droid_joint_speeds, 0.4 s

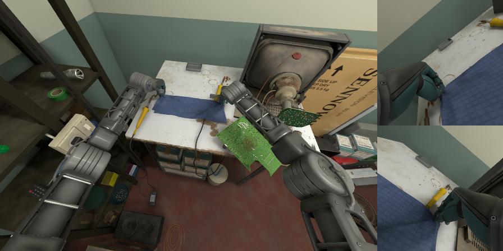R joints 77 11 -77 47 43 -54 46, 795 -100 778, 14 -1 -99, 99 -3 14, 0, tips 16 41 126, 23 53 126, 4 46 125, -12 47 122. L joints 63 19 -38 49 35 -55 9, 804 246 779, 15 -1 -99, -98 10 -15, 0, tips 14 -48 120, 22 -57 125, 4 -57 125, -13 -50 122. Torso joints 166. Base. Head 8 55. Camera 231 10 1320, 57 8 -82, 14 -99 0

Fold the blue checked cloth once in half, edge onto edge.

[0.00, 0.00, 0.00, 0.00, 0.00, 0.00, 0.00, 0.85, -0.016, -0.162, 0.070, 0.010, 0.117, 0.041, -0.003, 0.079, 0.022, -0.002, 0.062, 0.003, 0.00, 0.00, 0.00, 0.00, 0.00, 0.00, 0.00, 0.80, -0.014, 0.134, 0.059, 0.003, -0.095, 0.033, -0.003, -0.071, 0.018, 0.000, -0.051, 0.001, 0.000, 0.000, 0.000, 0.000, 0.00, 0.00]
